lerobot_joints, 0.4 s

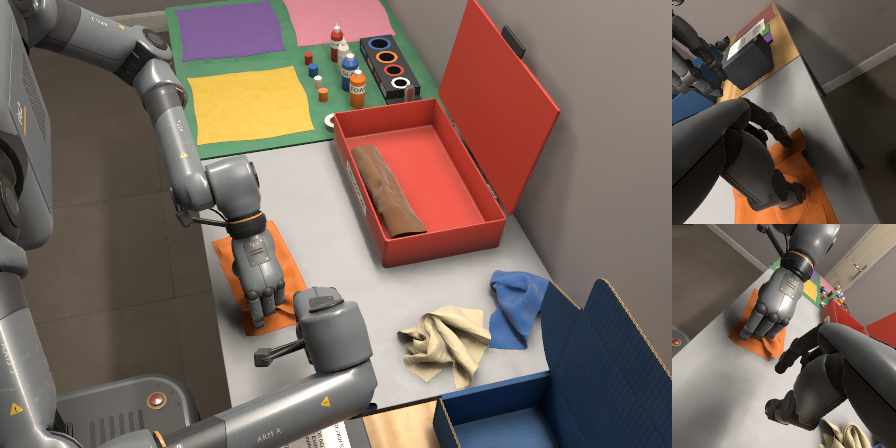R joints 4 62 -15 96 -78 71 101, 441 -251 94, 2 9 -100, 12 99 9, 20, tips 17 21 124, 26 71 125, 6 44 75, -13 41 66. L joints 41 31 -77 112 41 -51 7, 382 -111 17, 0 1 -100, -16 99 1, 30, tips 16 -13 124, 26 -74 125, 6 -44 73, -13 -41 65. Torso joints 690. Base. Camera 300 -844 971, 20 67 -72, 96 -28 1
{"right_j1.pos": 3.8, "right_j2.pos": 61.8, "right_j3.pos": -15.2, "right_j4.pos": 96.0, "right_j5.pos": -77.8, "right_j6.pos": 70.7, "right_j7.pos": 100.7, "right_grip.pos": 20, "right_thumb_x.pos": 16.8, "right_thumb_y.pos": 21.4, "right_thumb_z.pos": 123.6, "right_index_x.pos": 25.7, "right_index_y.pos": 71.0, "right_index_z.pos": 125.4, "right_middle_x.pos": 5.6, "right_middle_y.pos": 44.1, "right_middle_z.pos": 74.8, "right_ring_x.pos": -13.1, "right_ring_y.pos": 40.6, "right_ring_z.pos": 66.5, "left_j1.pos": 41.0, "left_j2.pos": 31.5, "left_j3.pos": -77.1, "left_j4.pos": 111.9, "left_j5.pos": 41.3, "left_j6.pos": -50.6, "left_j7.pos": 7.3, "left_grip.pos": 31, "left_thumb_x.pos": 16.5, "left_thumb_y.pos": -12.7, "left_thumb_z.pos": 123.5, "left_index_x.pos": 26.0, "left_index_y.pos": -74.1, "left_index_z.pos": 124.6, "left_middle_x.pos": 5.6, "left_middle_y.pos": -43.5, "left_middle_z.pos": 73.4, "left_ring_x.pos": -13.2, "left_ring_y.pos": -40.5, "left_ring_z.pos": 64.7, "t1.pos": 690.2, "forward.pos": 0.0, "left.pos": 0.0, "turn_left.pos": 0.0}

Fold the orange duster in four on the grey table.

{"right_j1.pos": 3.8, "right_j2.pos": 61.8, "right_j3.pos": -15.2, "right_j4.pos": 96.0, "right_j5.pos": -77.8, "right_j6.pos": 70.7, "right_j7.pos": 100.7, "right_grip.pos": 21, "right_thumb_x.pos": 16.8, "right_thumb_y.pos": 21.5, "right_thumb_z.pos": 123.6, "right_index_x.pos": 25.8, "right_index_y.pos": 70.8, "right_index_z.pos": 125.4, "right_middle_x.pos": 5.6, "right_middle_y.pos": 43.5, "right_middle_z.pos": 74.1, "right_ring_x.pos": -13.3, "right_ring_y.pos": 40.9, "right_ring_z.pos": 67.1, "left_j1.pos": 40.9, "left_j2.pos": 31.1, "left_j3.pos": -77.2, "left_j4.pos": 111.5, "left_j5.pos": 41.0, "left_j6.pos": -50.3, "left_j7.pos": 7.3, "left_grip.pos": 34, "left_thumb_x.pos": 16.7, "left_thumb_y.pos": -12.4, "left_thumb_z.pos": 123.6, "left_index_x.pos": 26.6, "left_index_y.pos": -80.0, "left_index_z.pos": 124.9, "left_middle_x.pos": 5.6, "left_middle_y.pos": -43.7, "left_middle_z.pos": 75.4, "left_ring_x.pos": -13.2, "left_ring_y.pos": -40.6, "left_ring_z.pos": 66.3, "t1.pos": 690.1, "forward.pos": 0.0, "left.pos": 0.0, "turn_left.pos": 0.0}
